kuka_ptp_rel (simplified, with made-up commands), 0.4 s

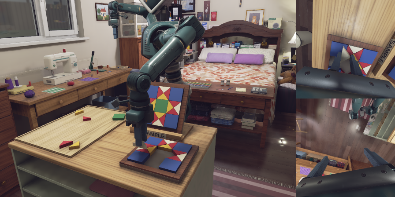R joints -8 122 32 111 -53 97 -145, 343 -330 380, 0 0 -100, 0 100 0, 110. L joints 48 110 -86 80 -67 58 -65, 185 693 76, 0 0 -100, -49 -87 0, 27. Torso joints 459. Base. Camera 181 1415 461, -3 -95 -31, -100 4 -3

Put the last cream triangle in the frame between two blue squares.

L: PTP_REL {A1 1.84, A2 -5.34, A3 -6.19, A4 -17.25, A5 8.75, A6 1.65, A7 -15.37}
L: GRIP(20.9)
